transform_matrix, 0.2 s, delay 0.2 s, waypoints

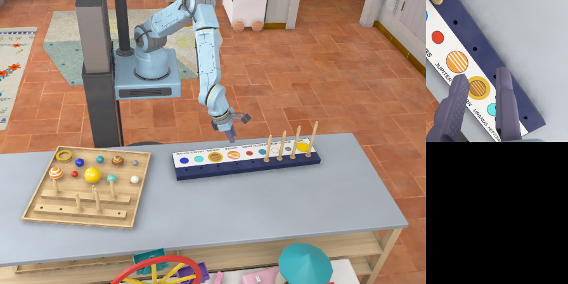R 324 -540 201, 40 -16 -90, -35 -94 1, 28. Camera 26 -1695 1199, 15 75 -65, 99 -15 5
matrix: 0.847 -0.353 0.398 0.324 -0.316 -0.935 -0.159 -0.540 0.429 0.009 -0.903 0.201; gripper: 0.028

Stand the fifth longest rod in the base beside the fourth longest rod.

matrix: 0.822 -0.422 0.383 0.270 -0.379 -0.907 -0.185 -0.555 0.425 0.007 -0.905 0.200; gripper: 0.027
